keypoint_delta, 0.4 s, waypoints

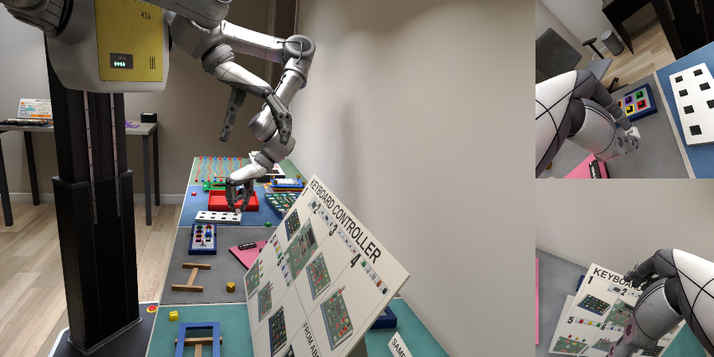R -20 125 728, 6 100 -1, 99 -6 -16, 104, tips 9 -10 133, 25 112 135, 7 113 135, -11 113 131. L -70 396 1020, -4 100 -2, 93 5 36, 3, tips 16 -36 135, 17 -62 136, 7 -47 73, -11 -45 65. Base. Camera 480, 2 28 96, 100 -6 0

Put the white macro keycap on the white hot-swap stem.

R500500500 L444503422496500496502500505t501493498i501507498m500500500r500500500 B500500500
